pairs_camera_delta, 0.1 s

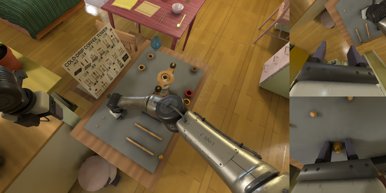R -140 106 858, 1 45 89, 63 -70 34, 40. L -301 61 440, 0 45 89, 96 -25 13, 61. Base. Head -15 63. Camera 837, 0 -45 -89

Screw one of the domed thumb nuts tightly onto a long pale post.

R: position x=+1 y=+0 z=-1 rotation rx=+0.0 ry=+0.2 rz=+0.5 grip=-25 | L: position x=+0 y=+0 z=+0 | base forward=+0 left=+0 turn_left=+0.0 | head pan=+0.2 tilt=+0.0
